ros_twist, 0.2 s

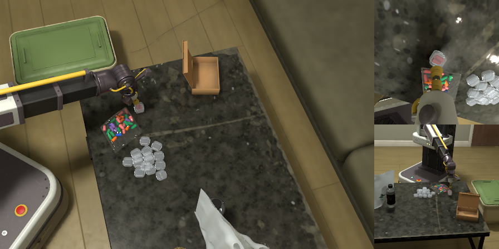R 426 575 65, 9 14 -99, 100 -4 9, 40. Camera 917 -32 1359, -19 42 -89, 88 47 4

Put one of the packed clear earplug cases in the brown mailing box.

twist: {linear: {x: 0.022, y: 0.015, z: -0.068}, angular: {x: -0.43, y: 0.28, z: -0.04}}
gripper: {position: 0.040}
